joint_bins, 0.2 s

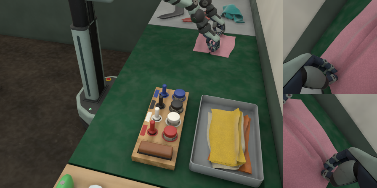R joints 93 5 45 50 36 2 -29, 689 -122 13, 0 0 -100, 100 -6 0, 0, tips 14 35 102, 19 48 105, 6 47 105, -8 36 47. L joints 91 -12 13 34 17 -18 -6, 711 67 13, 0 1 -100, -100 5 0, 0, tips 14 -39 103, 20 -50 105, 5 -53 103, -8 -35 47. Torso joints 737. Base. Camera 626 -1302 681, -20 72 -66, 97 26 -1

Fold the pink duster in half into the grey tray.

129 128 128 130 128 128 128 0 128 128 128 128 128 128 128 127 128 128 128 128 130 128 129 131 128 129 128 0 128 128 128 128 128 128 128 128 128 128 128 128 128 128 128 128
